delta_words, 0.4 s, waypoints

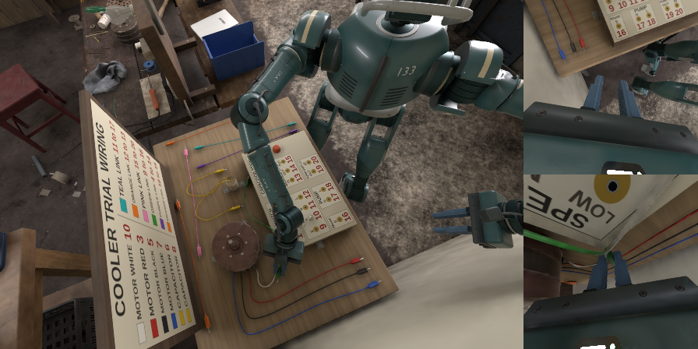R -6 797 31, -14 81 -56, 97 -1 -25, 13. L 395 618 131, -51 85 12, 22 0 97, 25. Base. Camera 1598, -7 91 41, 100 8 0

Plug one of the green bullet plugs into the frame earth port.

R left 1 down 18 near 1 tipaway 0 close 13 L right 0 cw 1 tipleft 1 B500500500
